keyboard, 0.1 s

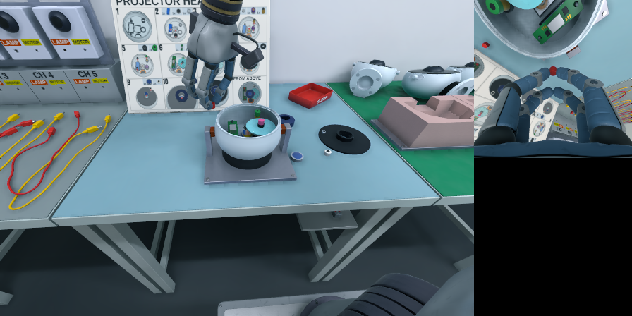R -66 181 388, -26 95 16, -54 0 -84, 8, tips 18 -11 147, 18 12 147, -18 7 145, -18 -8 145. Base. Head -4 43. Camera 1071, 0 68 73, 100 0 0

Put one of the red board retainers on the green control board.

> d10 r5 e1 x8
